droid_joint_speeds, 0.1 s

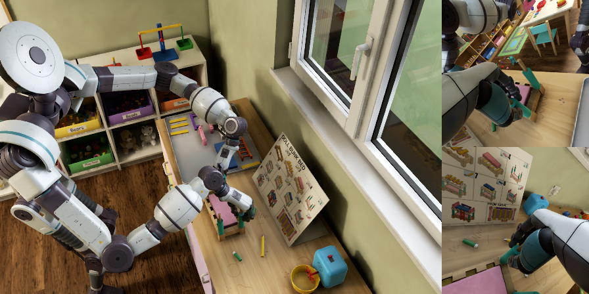R joints 58 20 -40 94 9 -89 55, 796 -99 134, 0 2 -100, 95 -32 -1, 16, tips 21 38 153, 34 74 154, 9 75 155. L joints 87 38 -79 81 109 -70 -79, 707 108 133, 1 -2 -100, 36 93 -2, 14, tips 22 -40 152, 34 -74 154, 8 -76 154. Torso joints 495. Base. Camera 843 -1106 1564, -8 70 -71, 100 6 -5

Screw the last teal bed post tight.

[0.03, -0.27, 0.08, -0.20, -0.43, -0.52, 0.64, 0.99, -0.007, -0.017, 0.002, 0.002, 0.010, 0.011, 0.002, 0.011, -0.004, 0.06, -0.24, -0.02, -0.29, -0.01, -0.62, -0.81, 1.00, 0.000, 0.000, 0.000, 0.000, 0.000, 0.000, 0.000, 0.000, 0.000, 0.001, 0.000, 0.000, 0.00]
